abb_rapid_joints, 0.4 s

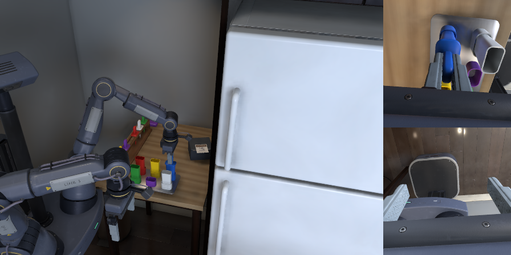R joints -10 14 19 79 -22 97 28, 417 -156 331, 0 0 -100, 0 -100 0, 110. L joints 29 15 7 98 -23 61 -13, 405 413 125, 0 1 -100, -1 -100 -1, 11. Torso joints 495. Base. Camera 743 -785 1114, -17 82 -54, 98 22 3
T_ROB_R: MoveAbsJ [-9.9,14.4,18.7,79.2,-22.3,96.8,27.7], vmax, fine, tool0;
T_ROB_R: g_MoveTo 110.0;
T_ROB_L: MoveAbsJ [28.8,15.1,6.6,97.6,-23.5,61.4,-12.7], vmax, fine, tool0;
T_ROB_L: g_MoveTo 11.4;
Set_torso [494.6];
Set_base [0.0,0.0,0.0];

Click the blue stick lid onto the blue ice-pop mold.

T_ROB_R: MoveAbsJ [-10.0,14.3,18.8,79.1,-22.3,96.9,27.7], vmax, fine, tool0;
T_ROB_L: MoveAbsJ [28.7,14.9,6.5,97.8,-23.5,61.3,-12.6], vmax, fine, tool0;
T_ROB_L: g_MoveTo 32.4;
Set_base [0.1,0.0,0.0];
